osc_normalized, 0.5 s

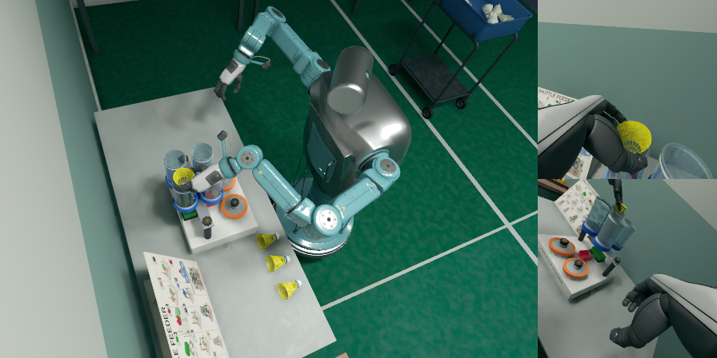R 435 -297 302, 0 -1 -100, 96 28 -1, 42, tips 15 18 125, 21 76 125, 4 75 125. L 711 49 364, 47 -58 -66, -79 -61 -2, 36, tips 15 -11 125, 15 -79 125, 6 -45 63. Base. Camera 821 619 1330, -31 -43 -85, -91 40 13

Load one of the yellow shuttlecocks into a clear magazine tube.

[0.000, 0.000, 0.000, 0.000, 0.000, 0.000, 0.12, 0.000, 0.000, 0.000, 0.000, 0.000, 0.000, 0.000, 0.000, 0.000, 0.000, 0.001, -0.005, 0.000, 0.000, 0.000, -0.04, -0.001, 0.065, 0.000, -0.001, -0.079, 0.001, 0.000, 0.006, 0.032, 0.000, 0.000, 0.000]
